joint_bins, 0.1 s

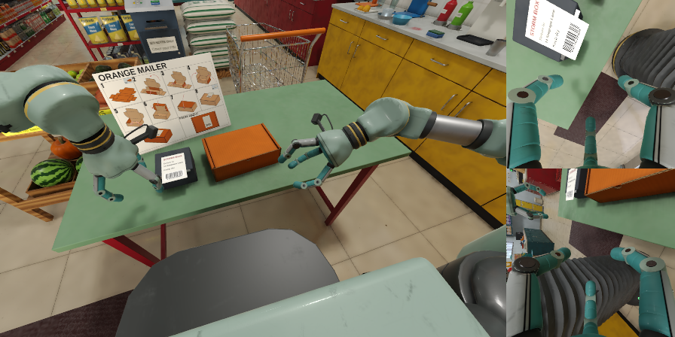R joints 86 78 -93 125 -66 54 -59, 377 -197 166, 8 80 -59, -26 -55 -79, 68, tips 0 -42 147, 37 21 146, -36 21 147. L joints 117 43 -114 122 -106 87 -71, 431 187 164, 8 -3 -100, -50 -87 -1, 91, tips 0 54 146, 47 -27 147, -46 -27 146. Torso joints 318. Base. Camera 100 -20 548, 62 -16 -77, -25 -97 0

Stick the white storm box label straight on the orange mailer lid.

120 118 130 128 133 105 123 117 128 129 128 127 127 128 129 126 129 127 130 131 122 130 124 123 157 128 126 129 126 129 128 131 130 129 128 128 128 128
